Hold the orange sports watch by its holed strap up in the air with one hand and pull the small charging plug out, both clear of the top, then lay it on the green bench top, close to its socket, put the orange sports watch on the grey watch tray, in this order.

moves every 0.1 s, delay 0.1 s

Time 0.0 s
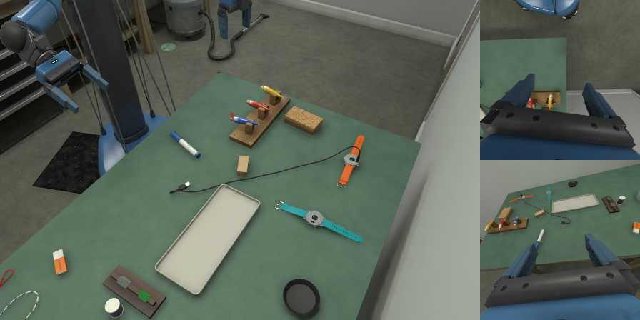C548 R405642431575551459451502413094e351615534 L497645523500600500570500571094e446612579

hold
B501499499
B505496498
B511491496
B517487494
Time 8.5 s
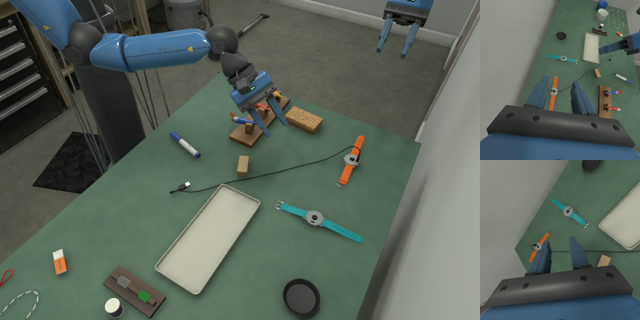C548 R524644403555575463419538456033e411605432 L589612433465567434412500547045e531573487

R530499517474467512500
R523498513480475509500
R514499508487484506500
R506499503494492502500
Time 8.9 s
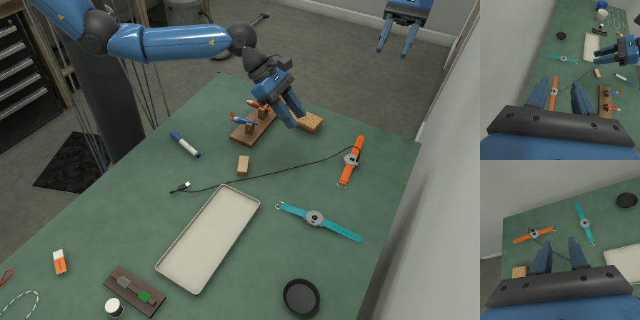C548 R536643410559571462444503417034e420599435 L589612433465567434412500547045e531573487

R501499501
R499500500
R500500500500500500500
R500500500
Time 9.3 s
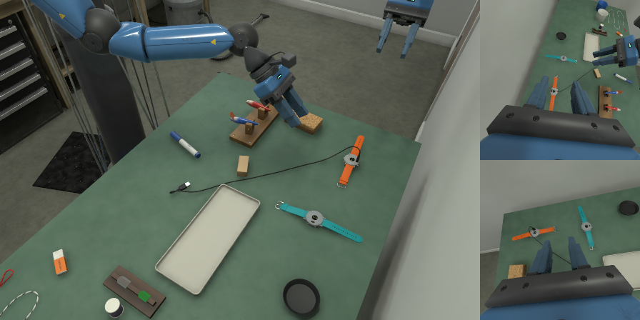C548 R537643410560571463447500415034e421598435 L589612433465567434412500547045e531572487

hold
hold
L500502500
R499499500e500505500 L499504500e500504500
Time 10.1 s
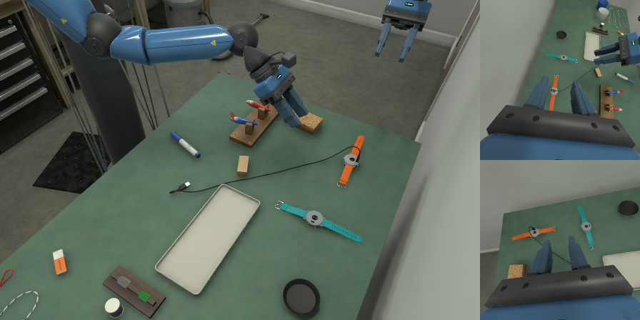C548 R537643410560571463448500415034e421601435 L589615433465567434412500547045e531575487

Re501512500 L500512500e500512500
Re501513500 L500513500e500514500
Re501514500 L499514500e500515500
R500499500e502515500 L499515500e500516500
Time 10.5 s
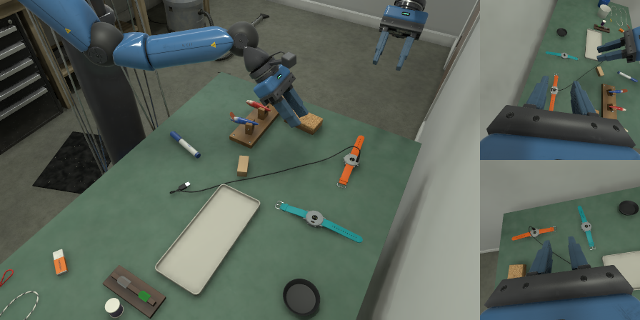C548 R537643410560571463448500415034e422606435 L589621433465567434412500547045e531580487

Re502516500 L500516500e500517500
R500499500e503517500 L500517500e500518500
Re503517500 L500519501e500519500
Re503517500 L500520501e500520500
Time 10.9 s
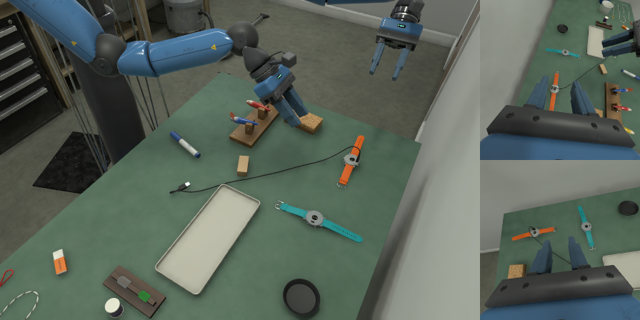C548 R537643410560571463448500415034e423615435 L589630433465567434412500547045e531590487

Re504517500 L500520500e500520500
Re504517500 L500520500e500520500
Re505517500 L500521500e500520500
Re505516500 L500522500e500521500
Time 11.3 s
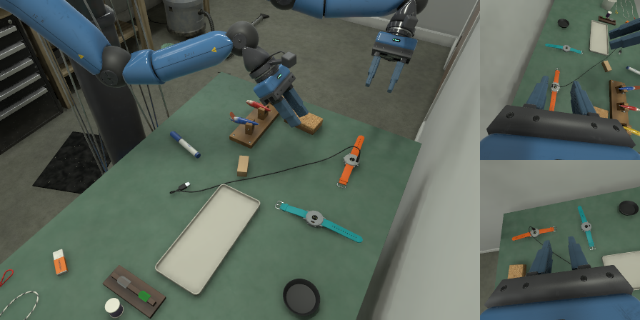C548 R537643410560571463448500415034e424621435 L589638433465567434412500547045e531597487

Re505516500 L499522500e500520500
Re505515500 L499522500e500520500
Re506515500 L500520500e500519500
Re506515500 L500519500e500520500
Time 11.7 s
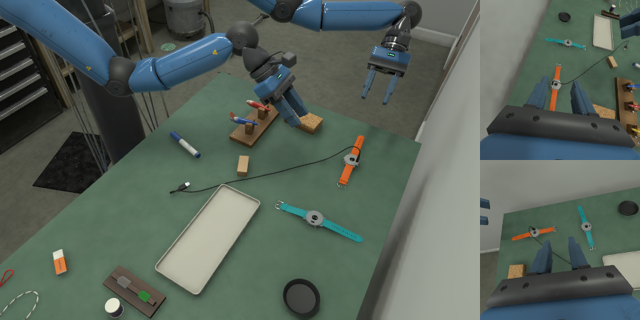C548 R537643410560571463448500415034e426628435 L589648433465567434412500547045e531606487

Re506515500 L500519500e500520500
Re507514500 L499520500e500520500
Re507513500 L500519500e500519500
Re507513500 L500519500e500519500
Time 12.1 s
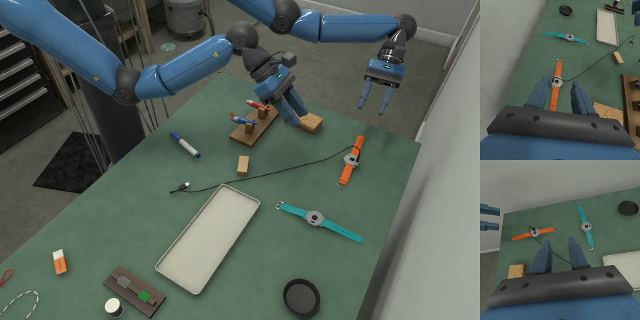C548 R537643410560571463448500415034e429635435 L589657433465567434412500547045e531614487

Re507513500 L500519500e500520500
Re507513500 L499519500e500520500
Re507512500 L499518500e500520500
Re507512500 L500517500e500519500
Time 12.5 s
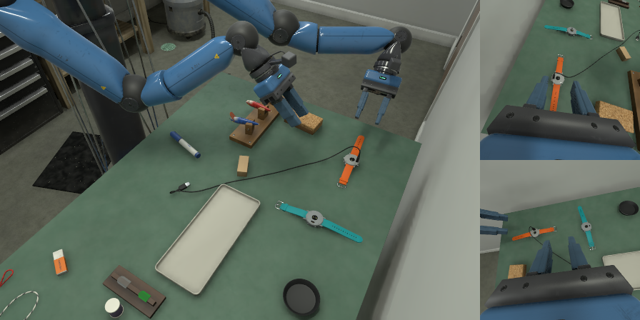C548 R537643410560571463448500415034e432641435 L589666433465567434412500547045e531623487

Re508512500 L500517500e500519500
R500500500e508512500 L500515500e500519500
Re507511500 L500514500e500519500
Re506509500 L500512500e500515500
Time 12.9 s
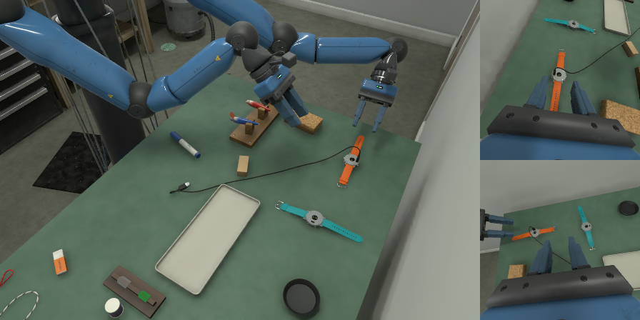C548 R537643410560571463448500415034e436647434 L589674433465567434412500547045e531634487

Re505507500 L499511500e500512500
Re504505500 L499509500e500510500
R499501500e503505500 L499509501e500508500
Re502504500 L500507501e500506500
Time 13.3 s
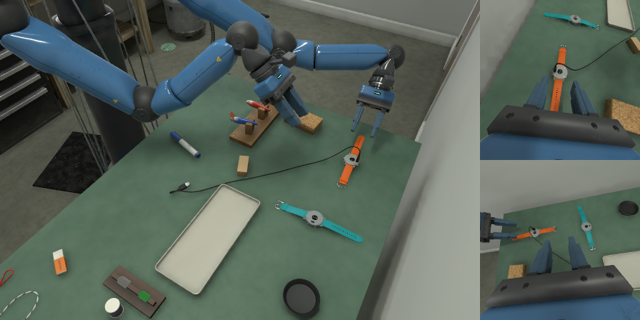C548 R537643410560571463448500415034e437649434 L589678433465567434412500547045e531638487

L500505500e500505500
L500503500e500504500
hold
hold
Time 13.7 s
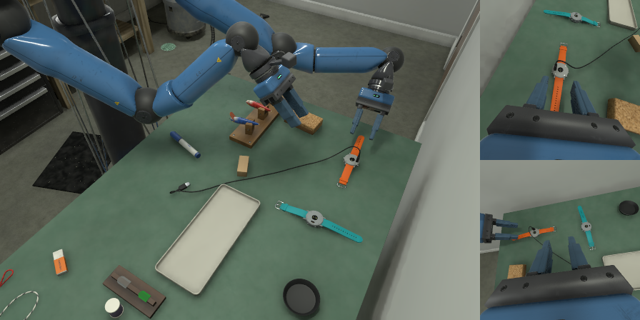C548 R537643410560571463448500415034e438651434 L589680433465567434412500547045e531640487

L499501500
L498508498
L498516496
L498521495
L497521496
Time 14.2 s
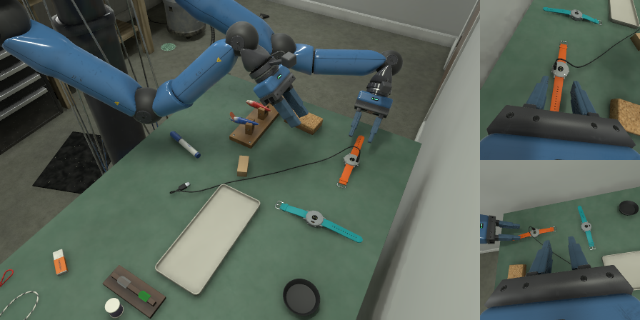C548 R537643410560571463448500415034e438651434 L588684432465567434412500547045e530640486

L498517497
L499512498
L499505499
hold
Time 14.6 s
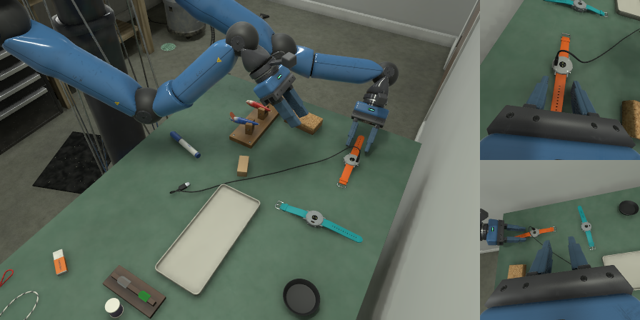C548 R537643410560571463448500415034e438651434 L588691431465567434412500547045e531640486

hold
L500500500500500500494
hold
hold
